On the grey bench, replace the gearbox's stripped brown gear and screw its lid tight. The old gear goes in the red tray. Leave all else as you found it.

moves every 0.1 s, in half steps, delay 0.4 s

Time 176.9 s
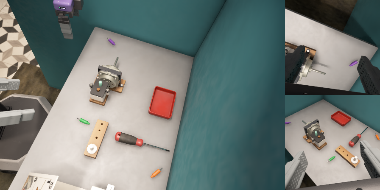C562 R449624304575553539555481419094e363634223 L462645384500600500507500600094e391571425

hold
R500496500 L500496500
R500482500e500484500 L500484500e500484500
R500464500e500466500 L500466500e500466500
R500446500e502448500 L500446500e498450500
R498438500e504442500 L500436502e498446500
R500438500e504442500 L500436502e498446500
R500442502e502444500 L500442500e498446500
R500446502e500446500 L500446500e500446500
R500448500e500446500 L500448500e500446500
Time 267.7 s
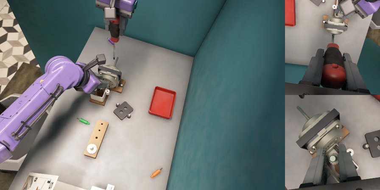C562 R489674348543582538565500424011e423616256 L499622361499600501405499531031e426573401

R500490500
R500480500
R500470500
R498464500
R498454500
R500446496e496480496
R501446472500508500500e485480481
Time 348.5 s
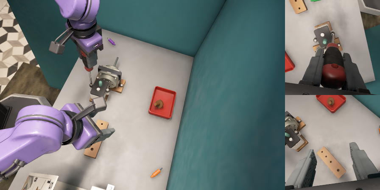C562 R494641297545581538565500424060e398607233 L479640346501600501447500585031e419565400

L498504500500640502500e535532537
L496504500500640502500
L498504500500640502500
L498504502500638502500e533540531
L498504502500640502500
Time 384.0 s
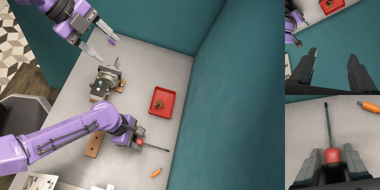C562 R526692297559580486477500403055e427618264 L496614337572568485558454568054e406554408

R494430502
R486412504
R478404505
R474408507
R474424505
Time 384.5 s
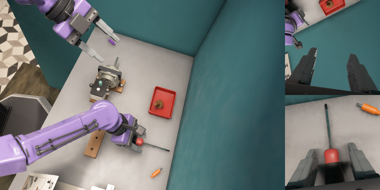C562 R526688297559580486477500403055e427614262 L496614337572568485558454568054e406554408

R478442505
R486466503
R494484502
hold
hold
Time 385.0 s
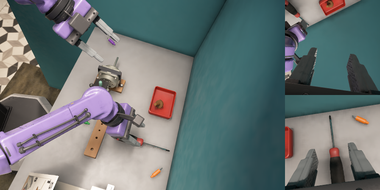C562 R521670298559579486477500403055e423604258 L496614337572568485558454568054e406554408

hold
hold
hold
hold
hold
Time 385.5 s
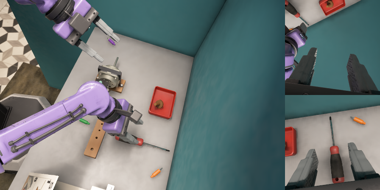C562 R520667299559580486477500403055e423603257 L496614337572568485558454568054e406554408

hold
hold
hold
R500498500
hold
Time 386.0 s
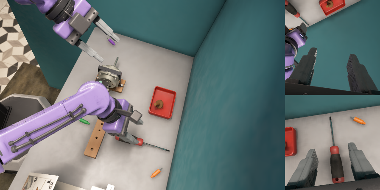C562 R520667299559580486477500403055e423603257 L496614337572568485558454568054e406554408

done
